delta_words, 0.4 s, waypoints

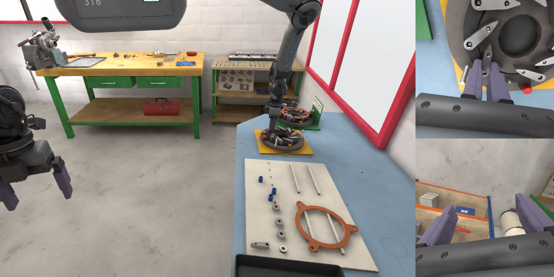R -362 354 352, 0 100 0, 95 0 30, 94. L 323 556 1023, 0 100 0, -26 0 -96, 13. Base. Camera 613, -1 52 86, 100 1 0

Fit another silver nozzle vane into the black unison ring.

R right 0 L left 1 down 1 open 15 B500500500
